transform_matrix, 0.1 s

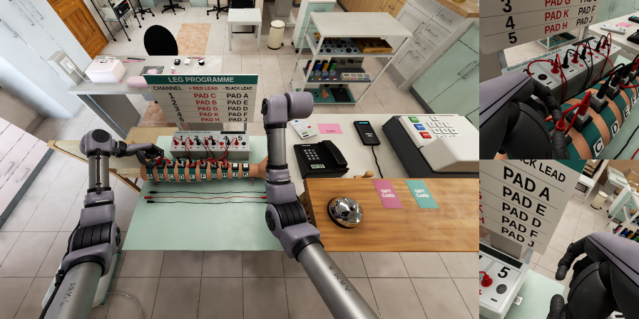R 679 -110 1071, -5 21 -98, 100 -4 -6, 9, tips 16 29 108, 22 63 109, 5 43 74, -11 40 66, -27 38 59. L 565 355 962, -38 -49 -79, -89 43 16, 0, tips 15 -35 107, 22 -57 108, 5 -44 66, -12 -42 58, -28 -39 53. Base. Head 0 60. Camera 227 0 1579, 50 0 -87, 0 -100 0
right matrix: 0.056 0.997 -0.051 0.679 0.977 -0.044 0.208 -0.110 0.206 -0.062 -0.977 1.071; gripper: 0.009; thumb: 0.016 0.029 0.108; index: 0.022 0.063 0.109; middle: 0.005 0.043 0.074; ring: -0.011 0.040 0.066; little: -0.027 0.038 0.059
left matrix: -0.261 -0.889 -0.375 0.565 -0.758 0.429 -0.491 0.355 0.598 0.157 -0.786 0.962; gripper: 0.000; thumb: 0.015 -0.035 0.107; index: 0.022 -0.057 0.108; middle: 0.005 -0.044 0.066; ring: -0.012 -0.042 0.058; little: -0.028 -0.039 0.053
base: 0.000 0.000 0.000
head: 0.002 1.048

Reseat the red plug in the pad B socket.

right matrix: 0.056 0.997 -0.052 0.678 0.977 -0.044 0.208 -0.110 0.205 -0.063 -0.977 1.071; thumb: 0.016 0.030 0.108
left matrix: -0.259 -0.887 -0.383 0.561 -0.756 0.433 -0.491 0.353 0.602 0.162 -0.782 0.960; gripper: 0.008; thumb: 0.015 -0.029 0.108; index: 0.022 -0.064 0.109; middle: 0.005 -0.045 0.072; ring: -0.012 -0.041 0.065; little: -0.028 -0.038 0.058
head: 0.005 1.048
